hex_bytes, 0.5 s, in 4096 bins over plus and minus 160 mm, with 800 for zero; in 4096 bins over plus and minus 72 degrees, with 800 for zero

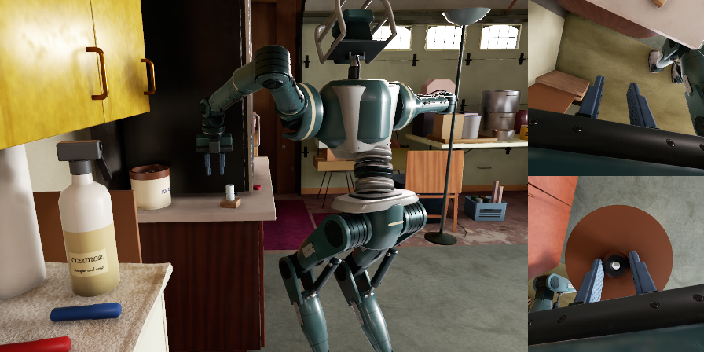R 439 278 1730, -15 96 24, 84 0 54, 35. L -163 273 1169, -3 99 17, 99 0 16, 32. Base. Camera 462, 0 24 97, 100 1 0

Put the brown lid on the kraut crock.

800800800800800800C4A800800800800800800B481109F293F
